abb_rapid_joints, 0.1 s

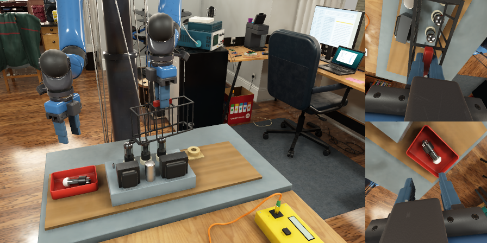R joints 11 23 86 1 -110 -58, 561 -309 190, 0 1 -100, 73 -69 0, 46. L joints -24 46 64 0 -110 -58, 624 -30 281, 0 1 -100, -99 -14 0, 14. Torso joints 817. Base. Camera 1378 -296 634, -81 36 -46, 40 92 2
T_ROB_R: MoveAbsJ [11.2,23.3,86.5,0.7,-109.6,-57.7], vmax, fine, tool0;
T_ROB_R: g_MoveTo 45.9;
T_ROB_L: MoveAbsJ [-24.3,45.7,63.9,-0.4,-109.8,-57.7], vmax, fine, tool0;
T_ROB_L: g_MoveTo 13.5;
Set_torso [816.7];
Set_base [0.0,0.0,0.0];

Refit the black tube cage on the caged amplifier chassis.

T_ROB_R: MoveAbsJ [11.8,23.6,86.1,0.3,-109.9,-58.4], vmax, fine, tool0;
T_ROB_L: MoveAbsJ [-28.0,46.6,62.1,-0.1,-108.8,-61.4], vmax, fine, tool0;
T_ROB_L: g_MoveTo 0.0;
Set_base [0.0,-0.1,0.0];
